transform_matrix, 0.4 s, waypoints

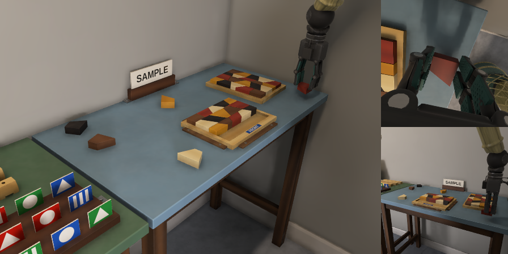R 398 -684 65, 0 0 -100, -91 41 -1, 45. Camera 440 600 530, 25 -84 -48, -95 -31 4
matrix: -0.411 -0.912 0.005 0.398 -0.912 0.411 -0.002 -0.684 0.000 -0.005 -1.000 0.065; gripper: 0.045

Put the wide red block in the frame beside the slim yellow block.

matrix: 0.147 -0.989 -0.004 0.434 -0.989 -0.147 0.002 -0.611 -0.003 0.003 -1.000 0.082; gripper: 0.039
